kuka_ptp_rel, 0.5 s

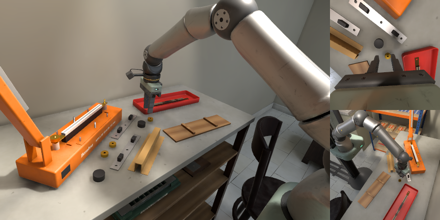R joints -3 52 -13 72 12 57 -84, 678 -52 72, 0 0 -100, 95 -31 -1, 34. Torso joints 546. Base. Camera 107 484 465, 59 -67 -45, -70 -71 13

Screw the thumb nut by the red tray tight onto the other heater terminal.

PTP_REL {A1 2.37, A2 1.34, A3 1.29, A4 -0.86, A5 -0.81, A6 -0.96, A7 -5.70}
